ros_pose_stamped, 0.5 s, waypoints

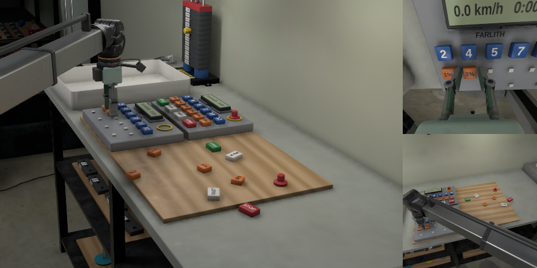R 700 670 58, 0 0 -100, -4 -100 0, 36. Base. Camera 169 -889 618, 44 82 -36, 89 -46 3
pose: {position: {x: 0.6999, y: 0.6695, z: 0.0577}, orientation: {x: -1.000, y: 0.020, z: -0.001, w: 0.001}}
gripper: {position: 0.0361}
base: {forward: 0.0000, left: 0.0000, turn_left: 0.000}

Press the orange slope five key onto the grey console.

pose: {position: {x: 0.7012, y: 0.6637, z: 0.0850}, orientation: {x: -1.000, y: 0.020, z: -0.001, w: 0.000}}
gripper: {position: 0.0343}
base: {forward: 0.0000, left: -0.0002, turn_left: 0.000}
